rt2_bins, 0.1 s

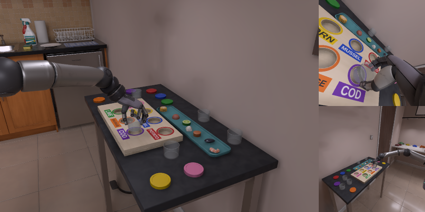R 687 -117 930, 0 0 -100, 95 -30 0, 42, tips 13 11 105, 20 67 105, 5 63 105, -9 35 47. Base. Camera 437 -885 1336, 38 84 -40, 91 -42 -2

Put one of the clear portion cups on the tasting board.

0 128 128 128 128 128 128 169 128 128 128 128 128 128 128 128 128 128 128 128 128 128 128
